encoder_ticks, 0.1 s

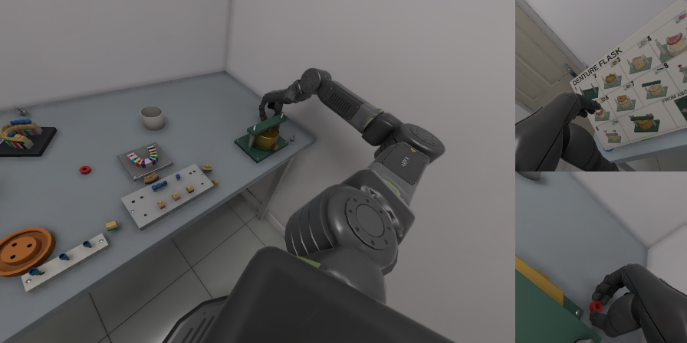R joints 114 111 -99 89 98 -53 -18, 364 -671 784, 3 0 -100, 99 -14 3, 14, tips 15 32 124, 24 60 125, 7 62 126, -10 41 60, -22 40 55. L joints 76 116 -37 141 82 -50 44, 397 361 970, 34 0 -94, -94 0 -34, 96, tips 15 12 123, 21 -106 124, 4 -106 125, -13 -107 122, -28 -104 102. Torso joints 133. Base. Head -60 43. Camera 153 -73 1200, 19 -63 -75, -84 -50 21
3341,3314,927,3055,3162,1446,1838,14,15,32,124,24,60,125,7,62,126,-10,41,60,-22,40,55,2910,3366,1626,3654,2986,1474,2552,96,15,12,123,21,-106,124,4,-106,125,-13,-107,122,-28,-104,102,133,0,0,2048,1368,2536

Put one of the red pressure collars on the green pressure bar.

3365,3321,963,3069,3138,1391,1862,0,15,36,123,24,58,125,6,59,124,-10,41,60,-21,40,55,2909,3366,1623,3654,2983,1475,2553,96,15,12,123,21,-106,124,4,-106,125,-13,-107,122,-28,-104,102,133,0,0,2048,1368,2536
